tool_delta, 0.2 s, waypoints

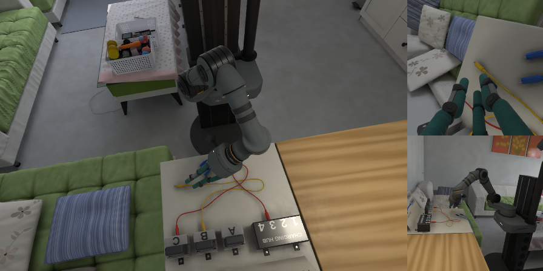R -107 752 245, -71 69 -16, 15 37 92, 24. Base. Camera 1582, -8 86 50, 100 9 0

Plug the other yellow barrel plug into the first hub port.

R508503535501500499500 B500500500
